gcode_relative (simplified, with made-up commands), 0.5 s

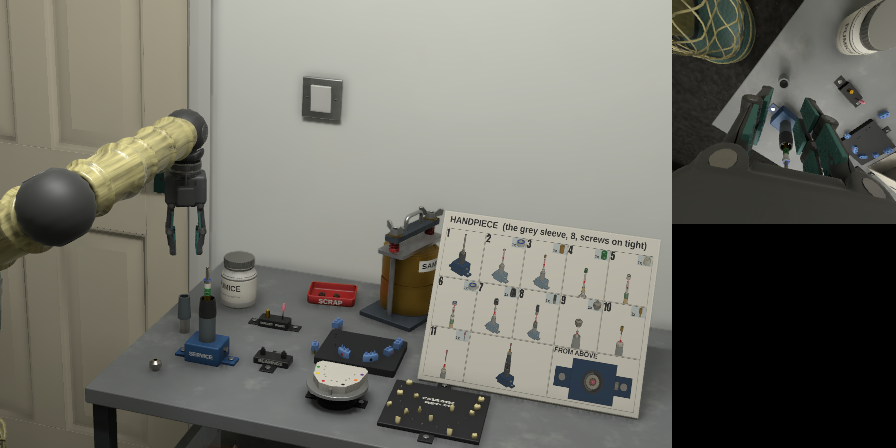R 586 -105 204, 0 -1 -100, 100 2 0, 39. Base. Camera 562 -1902 896, 17 93 -34, 99 -16 5

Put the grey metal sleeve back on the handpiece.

G91 G1 X-2.0 Y7.3 Z-74.8 A-0.5 B0.1 C19.0 S38.7
